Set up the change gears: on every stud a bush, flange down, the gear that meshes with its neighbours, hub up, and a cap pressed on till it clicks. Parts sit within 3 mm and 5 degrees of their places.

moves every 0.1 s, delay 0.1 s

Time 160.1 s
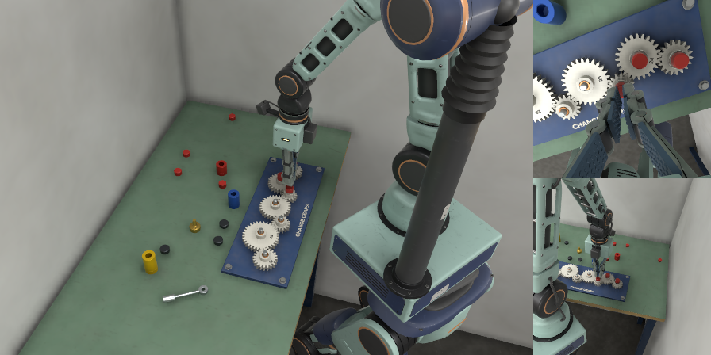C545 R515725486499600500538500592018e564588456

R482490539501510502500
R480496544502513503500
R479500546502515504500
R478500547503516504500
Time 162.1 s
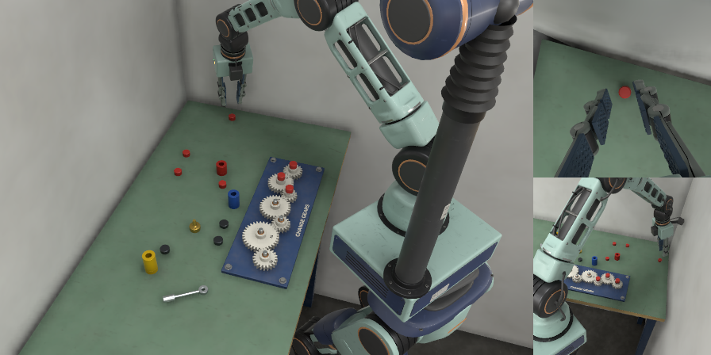C545 R477729565493597525597501523032e528616488

hold
hold
R500507501
R500516501
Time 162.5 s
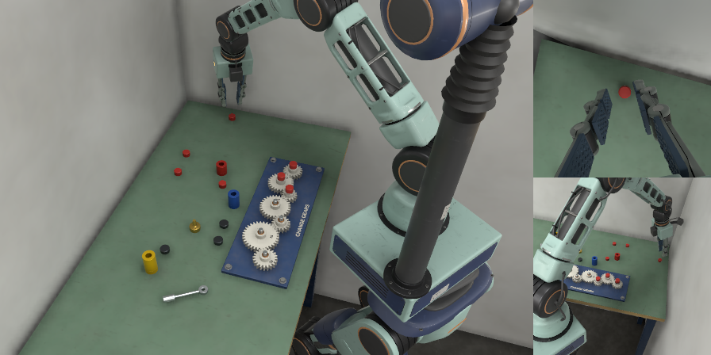C545 R478730565493596526597500523032e527616488

R500524500
R500527499
R500522500
R500514500
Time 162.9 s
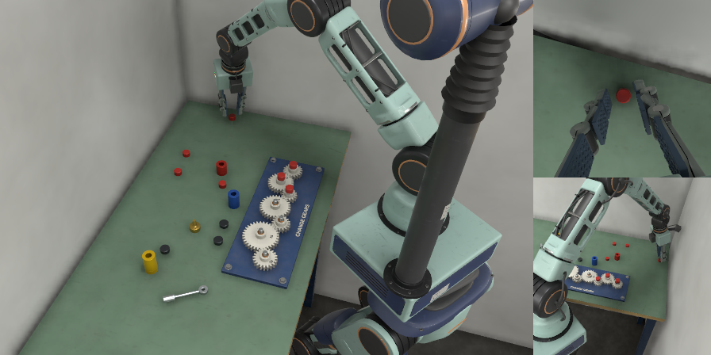C545 R478740565494596526597500523032e525620490

hold
R500501500
R500500500500500500468
hold
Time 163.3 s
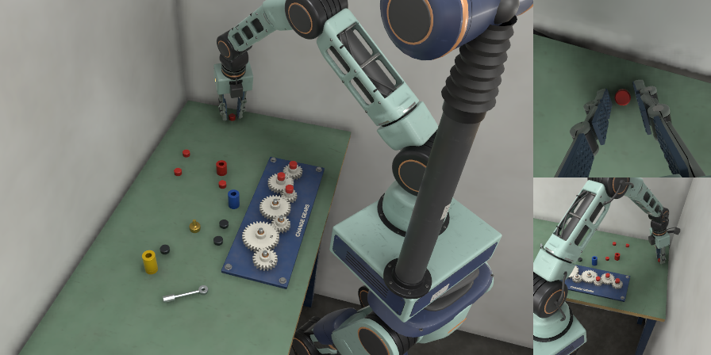C545 R478742565493596526597500523032e524621491

hold
hold
hold
hold
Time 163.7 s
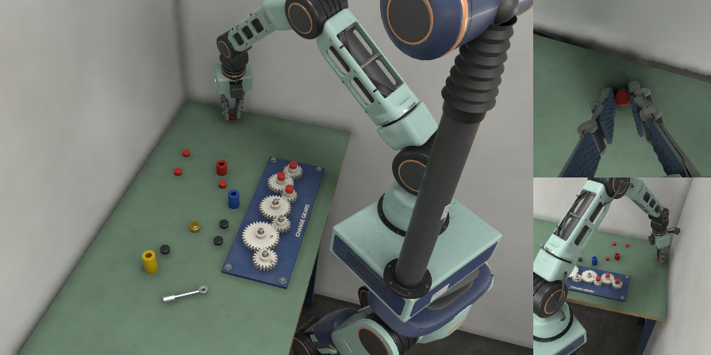C545 R478742565494596526597500523019e524621491

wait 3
Re506498506
Re511498511
Re513498512
R500495500
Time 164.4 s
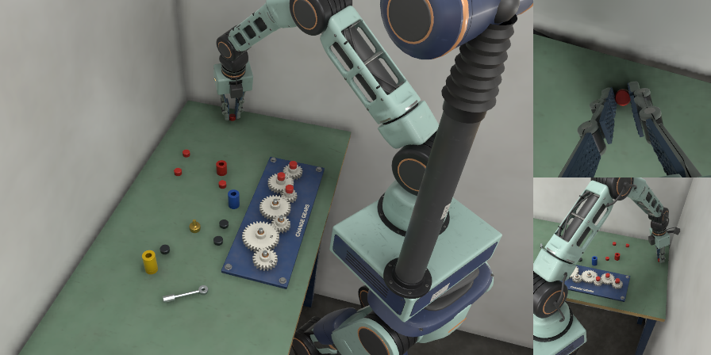C545 R478742565494596526597500523019e526621493

R500484500e510492501
R502473493
R507465481
R511467467500501500500
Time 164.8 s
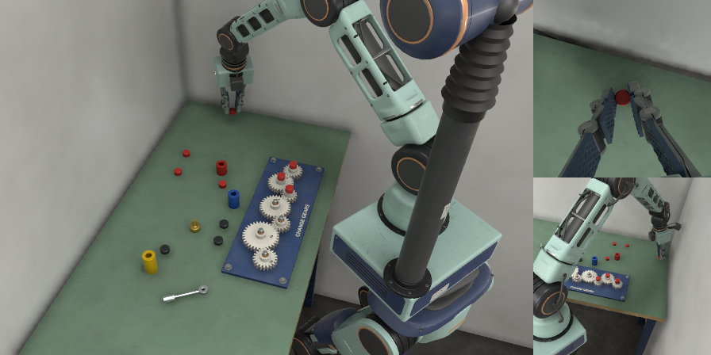C545 R479731561493596526597501524019e533613490

R515477457
R516488451499502500500
R517495449
R518498448499501499500
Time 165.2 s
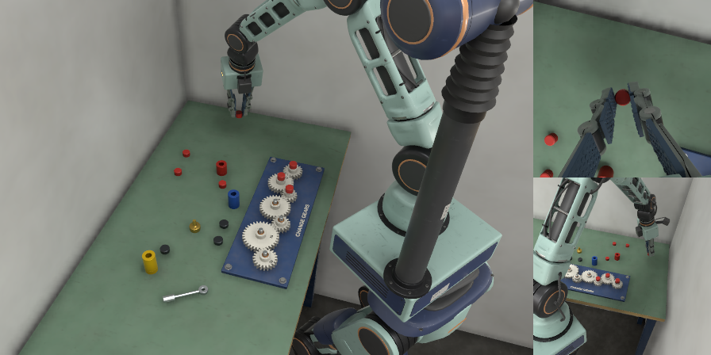C545 R484724544493596527598501522019e538604479

R517500448499501499500
R517500449500502499500
R517501449
R517500448499502499500
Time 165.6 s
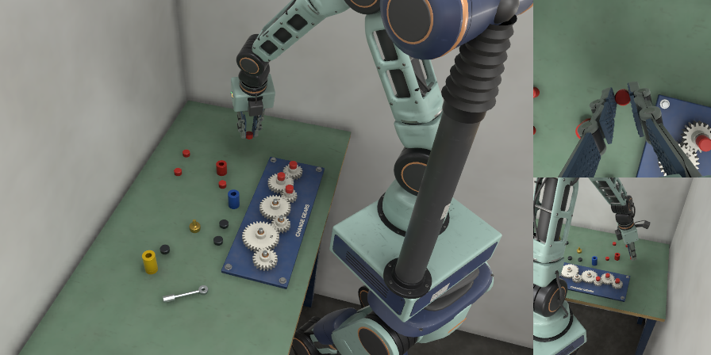C545 R493724518494596527598501520019e546594462

R517500449
R517500449
R517500449499501500500
R517501449499502500500
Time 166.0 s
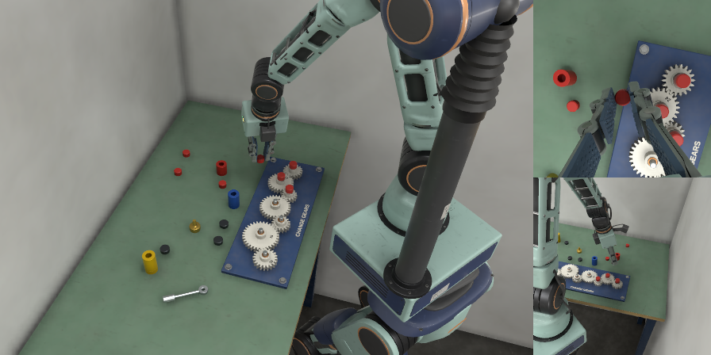C545 R500724496494596527598501518019e555589452

R517502449499502499500
R515504455
R512507465500501499500
R508509478e499500500
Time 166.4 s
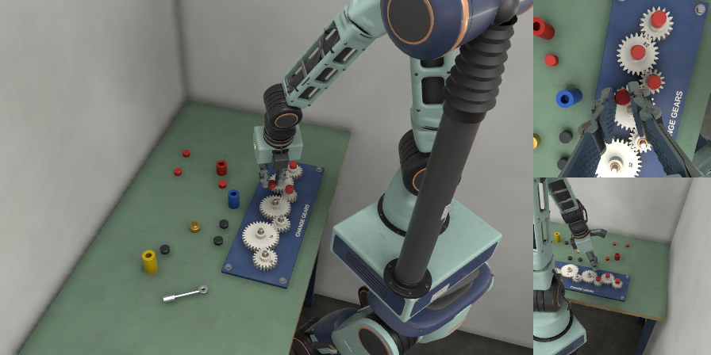C545 R507725478496596527599500516019e560588447

R504510489499501500500
R501508496
hold
hold
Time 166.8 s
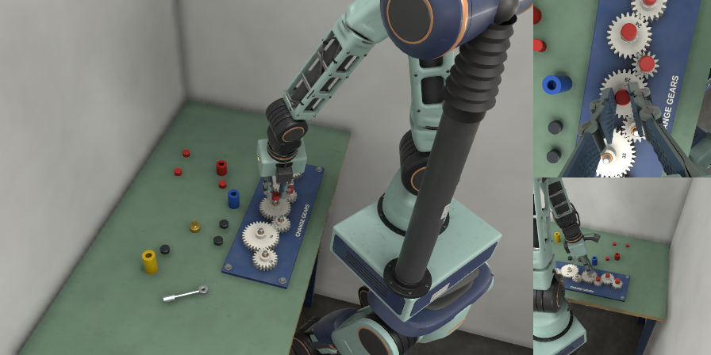C545 R508729474496596527599500515019e559588447

hold
R500504500
R500508500
R500508500500500499500
R499506500500500500510
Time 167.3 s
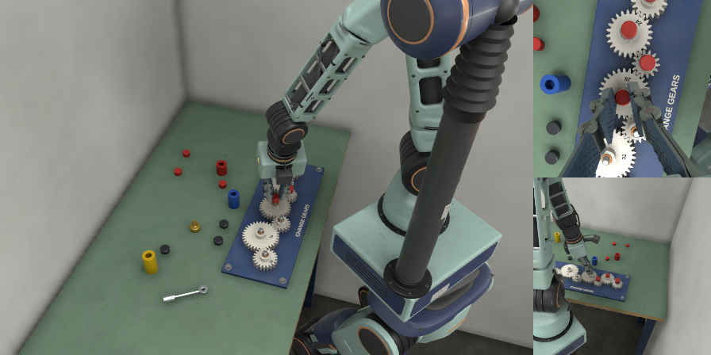C545 R508730474496596527599500515019e557588447

R500503500500500500509
R500501500
R500500500
R500499500
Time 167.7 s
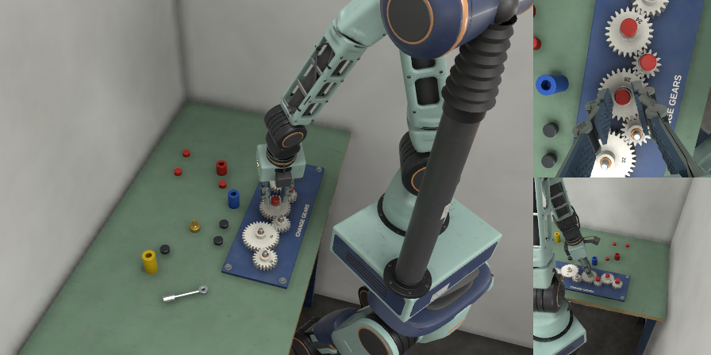C545 R508732474496596527599499515028e555589448

R500493500
R500487500499500500472
R501491501492500499500
R501498501485500497500
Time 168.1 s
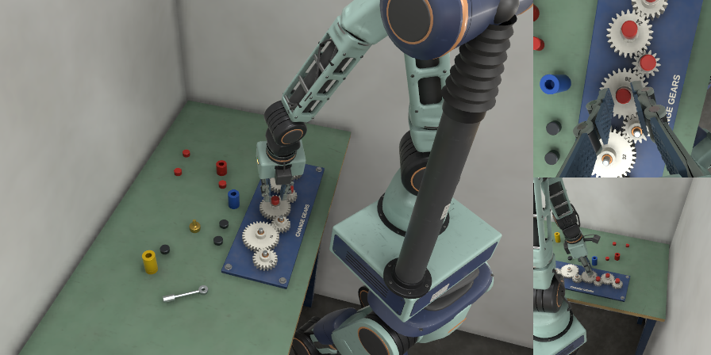C545 R508729474496596526599500515023e558588447

R499501502482500497500
R499501501483500498500
R499500500489500499500
hold
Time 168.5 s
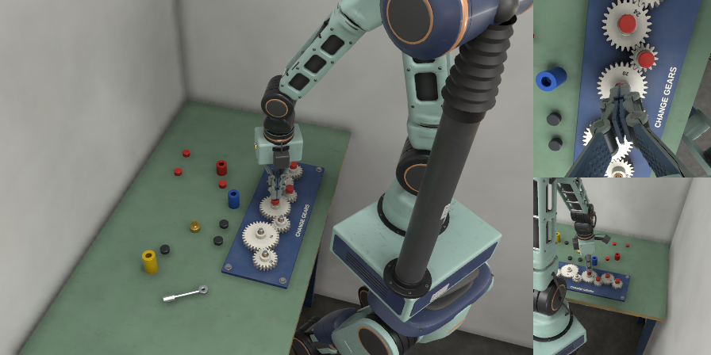C545 R508729474500600501599500514000e557589454

hold
hold
hold
R500502500
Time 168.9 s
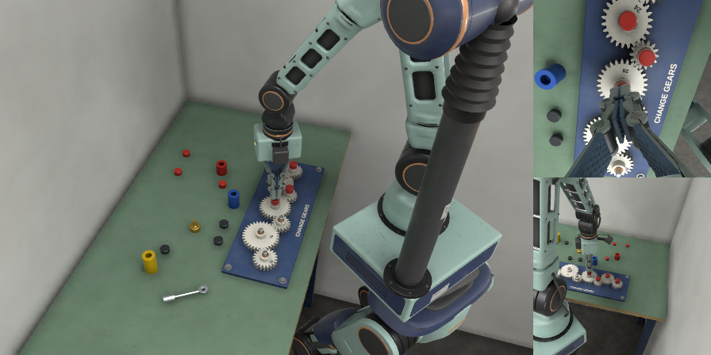C545 R508729474500600499599500515000e557589454

R500504500
R500505500
R500505500
R500506500
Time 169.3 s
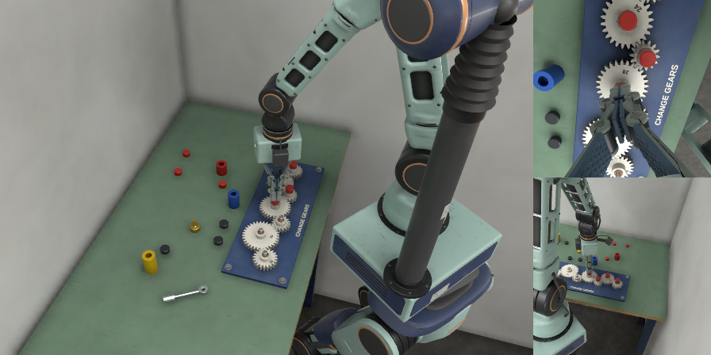C545 R508730474500600499599500515000e556589455

R500506500
R500508500
R500510500
R500513500
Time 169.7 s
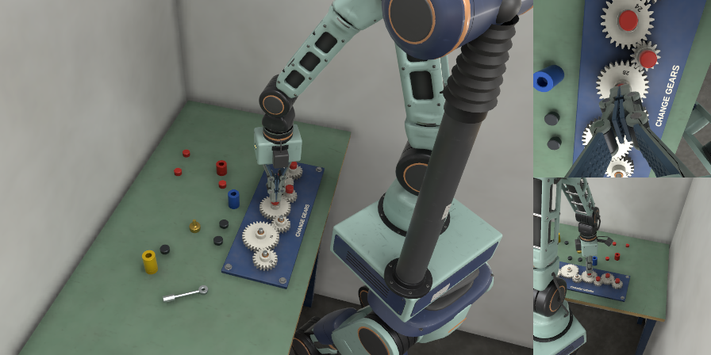C545 R508731474500600500599500515000e555589455

R500514500
R499501501
hold
hold
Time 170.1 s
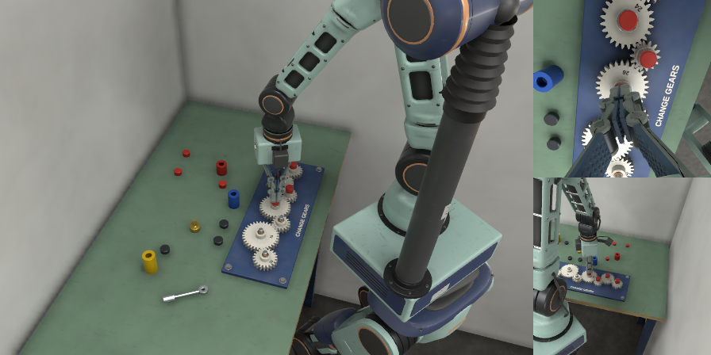C545 R507731474500600500599500515000e555589455

R501501499
hold
hold
R500489500500499500526
R497479502
